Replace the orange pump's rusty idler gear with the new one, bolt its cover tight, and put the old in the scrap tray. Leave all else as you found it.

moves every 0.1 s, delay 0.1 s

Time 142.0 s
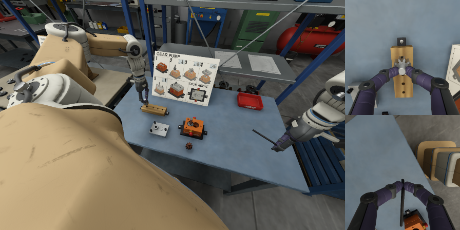C552 R597603292500600496425497434000t500493646i500509646e583520241 L456627378500600500527500596008t500512645i500488646e419536345 E546551

hold
hold
hold
L511490492
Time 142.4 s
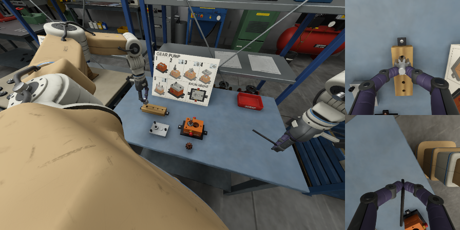C552 R597603292500600496425497434000t500493646i500509646e583520241 L456626378500600500527500596008t500512645i500488646e419536345 E546551

L523480485
L533472480
L541469476e523481508
L544471473t500484493i500523489e529474508
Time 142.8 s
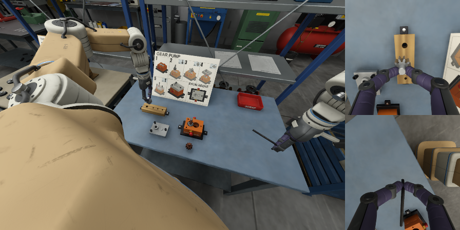C552 R597603292500600496425497434000t500493646i500509646e583520241 L467617372500600500527500596008t500512645i500488646e425531347 E546551

L546474472e535472507
L548483471e542476506
L549492471
L550497470500500500500
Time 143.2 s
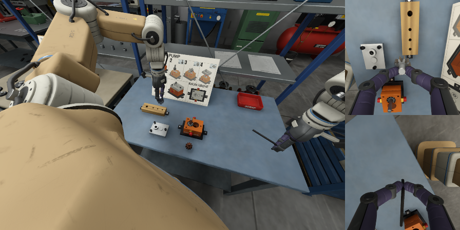C552 R596603292500600496425497434000t500493646i500509646e582520241 L488609360499600501527500596007t500512645i500488646e442521350 E546551

L551498470
L552498469
L551498469
L550499469
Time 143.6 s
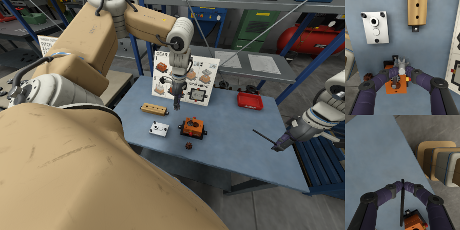C552 R596603292500600496425497434000t500493646i500509646e582520241 L510609348499600501527500596007t500512645i500488646e464519349 E546551

L548503471e551502486
L536519478e542512488
L524535484e531521492
L510530493500499499500e517520496
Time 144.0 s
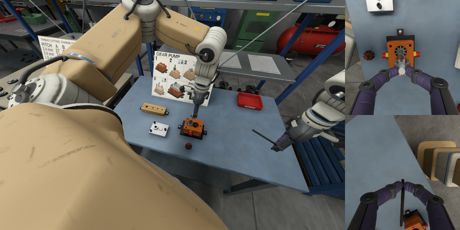C552 R596603293500600496425497434000t500493646i500509646e582520242 L529615338499600500527500596007t500512645i500488646e483524344 E546551

L502516498
L499509499
L498508499
L499507499
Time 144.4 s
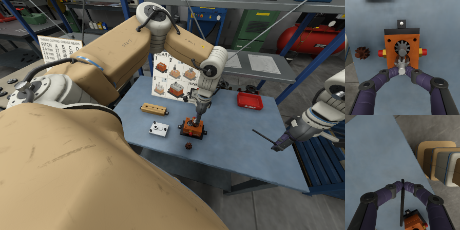C552 R596603293500600496425497434000t500493646i500509646e582520241 L531623336499600500526500597007t500512645i500488646e484528344 E546551

L500505499
hold
hold
hold
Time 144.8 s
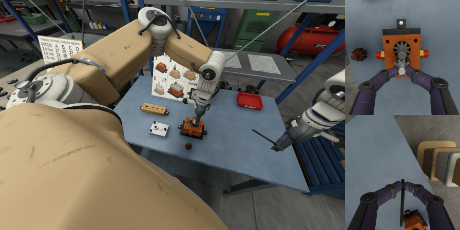C552 R596603293500600496425497434000t500493646i500509646e582520241 L531626337499600500526500597007t500512645i500488646e484529344 E546551

hold
hold
L500498498500501500500
L500498499500502500500
L500499499
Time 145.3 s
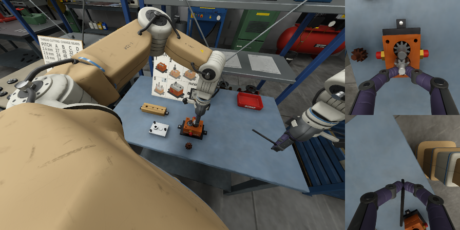C552 R596603293500600496425497434000t500493646i500509646e582520241 L531626337499600500527500596007t500512645i500488646e484529344 E546551

L500500498
L499500498
L499500499
L500501499
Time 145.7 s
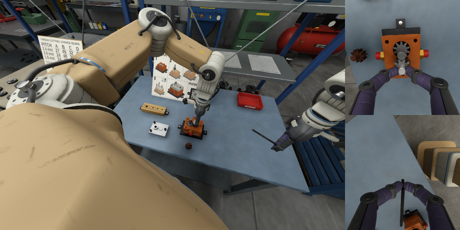C552 R596603293500600496425497434000t500493646i500509646e582520241 L531627337499600500528500596007t500512645i500488646e484530344 E546551

L500501498
L499501498
L499502498
L500502499
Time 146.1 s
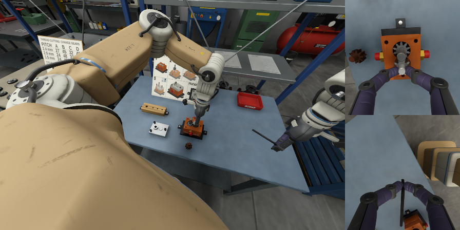C552 R596603293500600496425497434000t500493646i500509646e582520241 L531628337499600500528500596007t500512645i500488646e485531344 E546551

L500503499
L500503498
L499503498501501500500
L499503499
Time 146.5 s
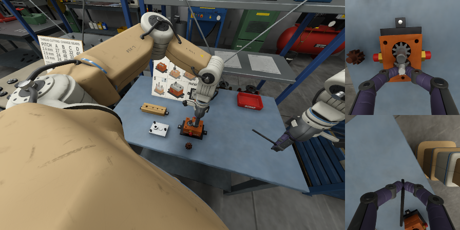C552 R596603293500600496425497434000t500493646i500509646e582520241 L531631337499600501529499596007t500512645i500488646e485532344 E546551

L500503499500500500500
L500501498
hold
hold
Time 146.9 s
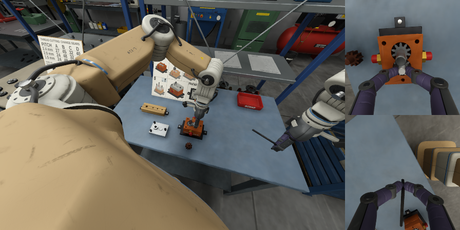C552 R596603293500600496425497434000t500493646i500509646e582520241 L531632337499600500528500596007t500512645i500488646e486533344 E546551

L499499499t500489495i500518492
Lt500496499i500507498
Lt500501500i500499500
Lt500503500i500497500
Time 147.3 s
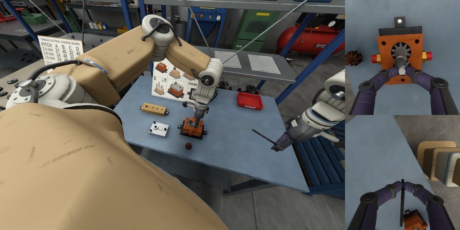C552 R596603293500600496425497434000t500493646i500509646e582520241 L531632337499600500528500596010t500513646i500487646e485533344 E546551

Lt500505500i500495500
Lt500518500i500482500
Lt500530500i500471500
Lt500543499i500464500
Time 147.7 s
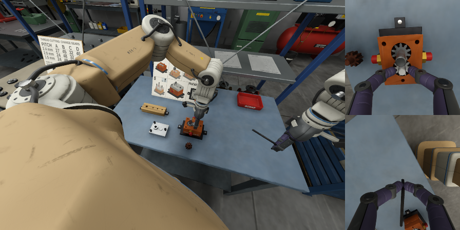C552 R596603293500600496425497434000t500493646i500509646e582520241 L531632337499600501528500596040t500529646i500473646e485533344 E546551

L500499498t500535497i500463498
Lt500516499i500468497
Lt500501501i500490499
Li500503501
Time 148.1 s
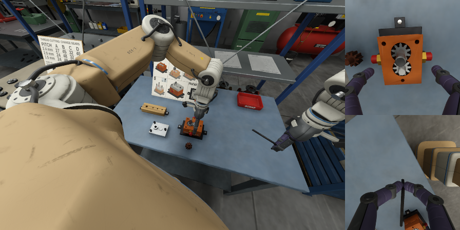C552 R596603293500600496425497434000t500493646i500509646e582520241 L531632337499600500528500596108t500560645i500435645e485533344 E546551

Lt500497501i500508502
Li500506501
hold
hold
hold
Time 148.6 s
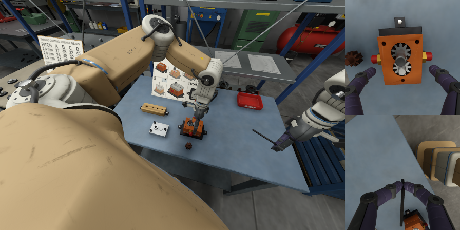C552 R596603293500600496425497434000t500493646i500509646e582520241 L531632337499600500528500596097t500557646i500444646e486533344 E546551

L499494498
L499489498
L500484498
L500479498
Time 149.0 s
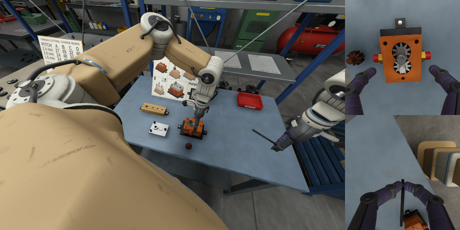C552 R596603293500600496425497434000t500493646i500509646e582520241 L531628337499600501528500596096t500557646i500444646e485531344 E546551

L500476499
L500477498
L500486498
L500495498
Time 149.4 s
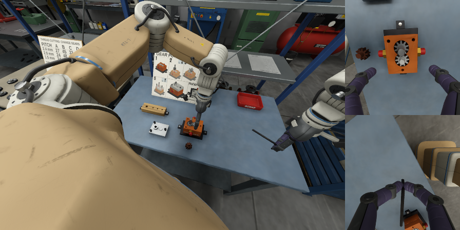C552 R596603293500600496425497434000t500493646i500509646e582520242 L531620337500600501528500596096t500557646i500444646e483526344 E546551

L500498499
hold
L497498498
L485498498
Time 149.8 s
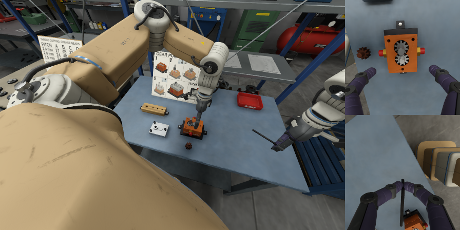C552 R596603293500600496425497434000t500493646i500509646e582520241 L530620337499600500528500596096t500557646i500444646e483526344 E546551

L470499499
L456499499
L447498499e456497513
L442499499e452497510
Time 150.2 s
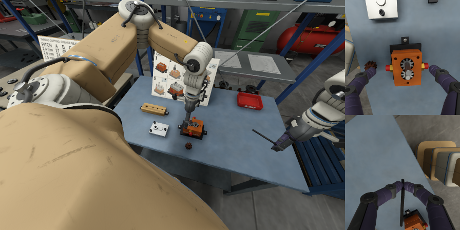C552 R596603293500600496425497434000t500493646i500509646e582520241 L513620337500600501528499596096t500557646i500444646e467525349 E546551

L442501499499499501500
L444509499
L449517499
L456525499
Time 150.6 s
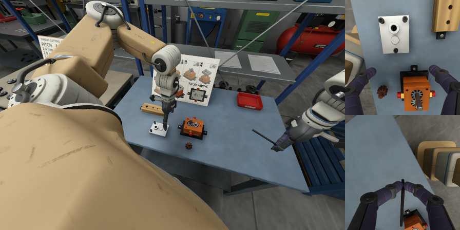C552 R596603293500600496425497434000t500493646i500509646e582520241 L489624337500600500527500596096t500557646i500444646e444529352 E546551

L464529499
Ri500465477 L478520499500499500500
Re497501502 L491507499e490511498
L498501498501500500500
